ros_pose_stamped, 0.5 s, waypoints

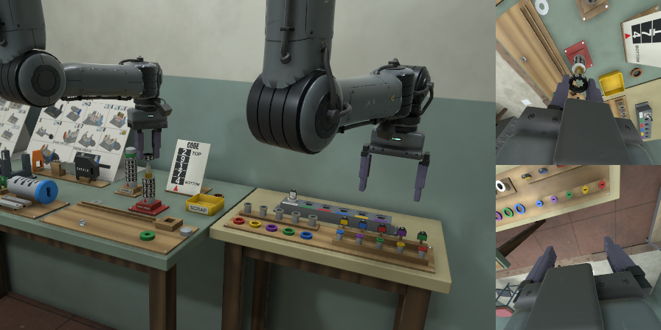R 394 -345 994, 0 0 -100, 0 -100 0, 94. L 417 284 964, -1 0 -100, 85 -52 0, 34. Base. Camera -416 -399 1244, 87 40 -27, 43 -90 5
right_pose: {position: {x: 0.3942, y: -0.3448, z: 0.9935}, orientation: {x: 1.000, y: 0.000, z: 0.000, w: 0.000}}
right_gripper: {position: 0.0940}
left_pose: {position: {x: 0.4168, y: 0.2842, z: 0.9637}, orientation: {x: -0.872, y: -0.489, z: 0.003, w: 0.001}}
left_gripper: {position: 0.0344}
base: {forward: 0.0000, left: 0.0000, turn_left: 0.000}

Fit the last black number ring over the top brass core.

right_pose: {position: {x: 0.3941, y: -0.3449, z: 0.9937}, orientation: {x: 1.000, y: 0.000, z: 0.000, w: 0.000}}
left_pose: {position: {x: 0.4188, y: 0.2851, z: 0.9627}, orientation: {x: -0.872, y: -0.489, z: 0.002, w: 0.001}}
left_gripper: {position: 0.0245}
base: {forward: 0.0000, left: 0.0001, turn_left: 0.000}
